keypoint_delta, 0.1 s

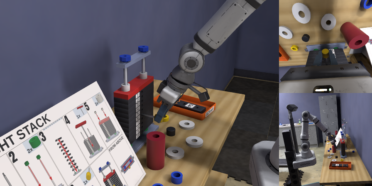R 65 447 870, -36 91 18, -45 0 -89, 22. Camera 1378, 0 39 92, 100 0 0

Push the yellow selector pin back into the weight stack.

R483500509490500480509501519
